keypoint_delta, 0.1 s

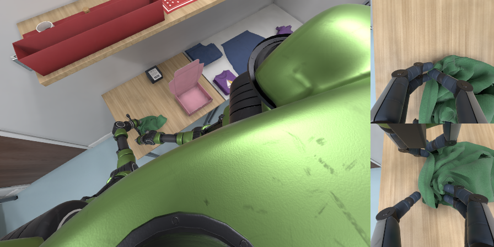R -336 965 221, -31 84 45, 82 0 57, 45, tips 0 -32 145, 12 31 147, -12 30 146. L -398 968 311, -19 94 28, 87 3 49, 0, tips 0 2 140, 12 -6 144, -12 -5 144. Base. Camera 1800, 0 95 31, 100 0 0

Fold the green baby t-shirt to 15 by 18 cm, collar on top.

R505489495497499500504499505t500500500i500500500m500500500 L500499500500501499500501499t500488493i500513494m500511495 B500500500
